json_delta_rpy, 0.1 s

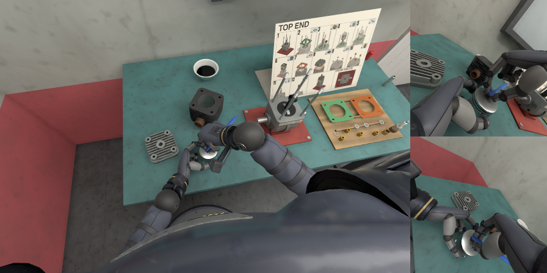R 361 -103 80, 0 0 -100, 82 57 0, 6, tips 15 37 124, 23 58 125, 6 58 125, -10 43 56, -22 42 51. L 363 -99 31, 17 -93 -33, -98 -18 0, 55, tips 15 -10 124, 24 -80 126, 6 -81 125, -10 -43 56, -22 -42 51. Base. Head -16 63. Camera 111 -17 687, 43 -12 -89, -27 -96 0

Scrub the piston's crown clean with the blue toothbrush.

{"right": {"position": {"x": 0.1, "y": 0.0, "z": -0.7}, "grip": 0.00}, "left": {"grip": 0.42}}
